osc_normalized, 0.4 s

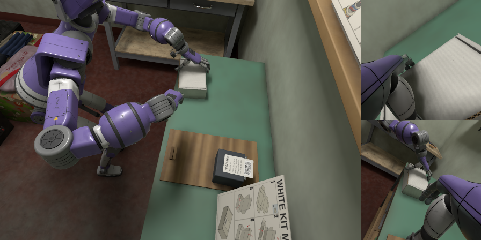R 422 -268 951, 8 16 -98, 41 89 18, 72, tips 15 3 124, 21 90 126, 4 90 125, -13 92 122. L 563 85 815, 0 0 -100, -99 12 0, 96, tips 15 37 106, 21 -130 107, 4 -130 108, -13 -131 104. Base. Camera 375 -833 1674, 9 58 -81, 99 -9 5

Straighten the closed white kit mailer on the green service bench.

[0.000, 0.000, 0.000, 0.000, 0.000, 0.000, -0.51, 0.000, 0.000, 0.000, 0.000, 0.000, 0.000, 0.000, 0.000, 0.000, 0.000, 0.000, 0.000, 0.000, 0.000, 0.000, 0.000, 0.000, 0.000, -1.00, 0.000, 0.000, 0.000, 0.000, 0.076, 0.063, 0.003, 0.081, 0.070, 0.001, 0.083, 0.065, 0.000, 0.000, 0.000]
